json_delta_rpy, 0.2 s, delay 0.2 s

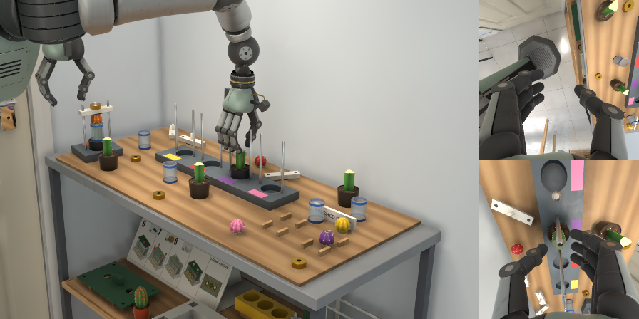R 630 -280 958, -4 0 -100, -96 26 4, 38, tips 0 -28 145, 23 26 147, 0 28 147, -23 26 147. L 336 10 1110, -3 1 -100, 83 -56 -3, 49, tips 0 35 145, 23 -32 147, 0 -32 147, -23 -32 147. Base. Camera -835 -1168 1578, 80 48 -36, 52 -85 1

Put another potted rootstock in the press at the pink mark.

{"right": {"position": {"x": -23.9, "y": 5.1, "z": 36.5}, "grip": 0.31}, "left": {"position": {"x": -0.3, "y": 0.0, "z": 0.1}}}
